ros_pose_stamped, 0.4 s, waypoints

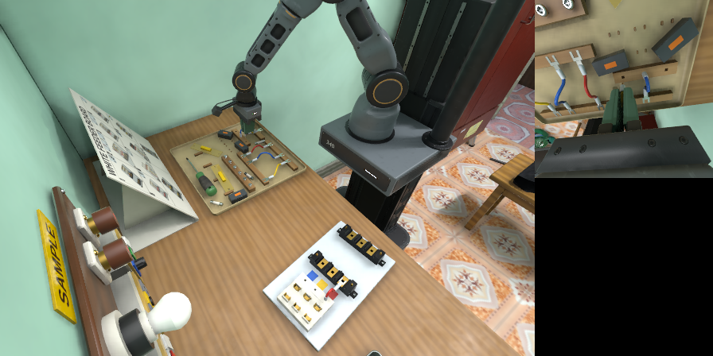R 364 -265 872, 0 -1 -100, -3 -100 1, 5. Base. Camera 796 447 1484, -41 -56 -72, -81 58 0
pose: {position: {x: 0.3641, y: -0.2655, z: 0.8722}, orientation: {x: 1.000, y: -0.017, z: 0.000, w: 0.004}}
gripper: {position: 0.0046}
base: {forward: 0.0000, left: 0.0000, turn_left: 0.000}

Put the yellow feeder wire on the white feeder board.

pose: {position: {x: 0.3783, y: -0.2217, z: 0.9144}, orientation: {x: 1.000, y: -0.013, z: 0.000, w: 0.004}}
gripper: {position: 0.0043}
